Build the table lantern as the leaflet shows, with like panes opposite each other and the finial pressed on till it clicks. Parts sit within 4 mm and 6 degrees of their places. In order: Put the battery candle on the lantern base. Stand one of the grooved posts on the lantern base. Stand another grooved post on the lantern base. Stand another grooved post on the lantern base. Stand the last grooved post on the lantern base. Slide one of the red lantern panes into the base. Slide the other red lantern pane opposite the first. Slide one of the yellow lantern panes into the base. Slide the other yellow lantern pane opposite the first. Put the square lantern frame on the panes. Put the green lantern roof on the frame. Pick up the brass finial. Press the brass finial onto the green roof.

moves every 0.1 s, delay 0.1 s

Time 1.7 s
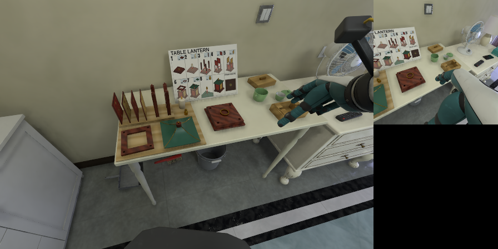C547 R563562323461588527559502580096t515488623i523606624m506606625r490539567l479539560e600490225 E505543

R498477500e501477500
R498477500e501477500
R499478501e501477501
R499476501e501477501
R499476501e501477501
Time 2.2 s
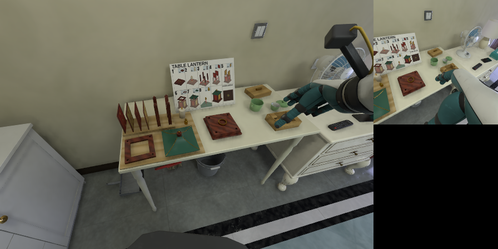C545 R563563327460588528559501580096t515488623i523606624m506606625r490540566l479539559e599490228 E505543

R498475501e501477500
R498478501e501478501
R498478500499500500500e502479501
R499478500e503479501
R499478501e503479501
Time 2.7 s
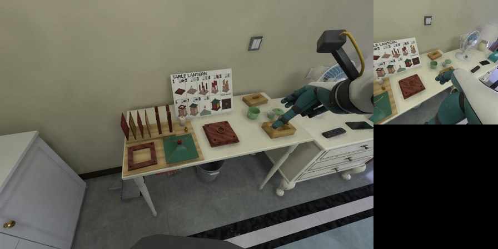C544 R563564330461588527559502580096t515488623i523606624m506606625r490540566l479539559e598489231 E505543

R499480501e502479502
R498486501e502482503
R498492500e503490502
hold
hold
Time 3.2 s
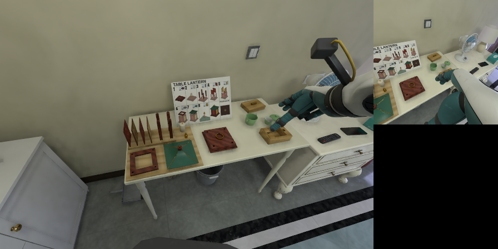C543 R563566331461588527559502580096t515488623i523606624m506606625r490540566l479539559e597489234 E505543

hold
hold
hold
B500500501
B501500508
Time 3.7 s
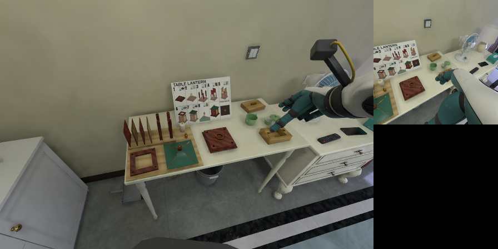C543 R563566331460588527559502580096t515488623i523606624m506606625r490540566l479539559e597489234 E505543

R498498501 B503500521
B506500535
B508499548
B510499558
B511499567
